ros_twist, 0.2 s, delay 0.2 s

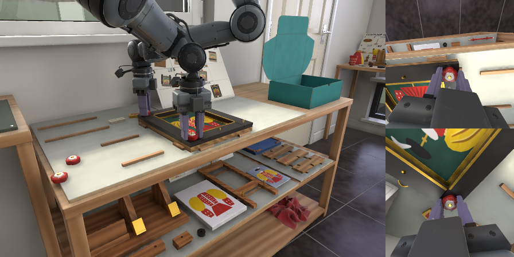R 294 -301 56, 0 0 -100, 5 100 0, 32. L 121 -85 55, 1 0 -100, 92 39 0, 33. Base. Camera 106 572 326, 2 -93 -36, -100 -2 -1

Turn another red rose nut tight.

right_twist: {linear: {x: -0.001, y: 0.005, z: 0.000}, angular: {x: 0.00, y: 0.03, z: -0.20}}
right_gripper: {position: 0.046}
left_twist: {linear: {x: 0.001, y: 0.002, z: -0.001}, angular: {x: 0.01, y: 0.00, z: -0.22}}
left_gripper: {position: 0.046}
cmd_vel: {linear: {x: 0.000, y: 0.000}, angular: {z: 0.00}}
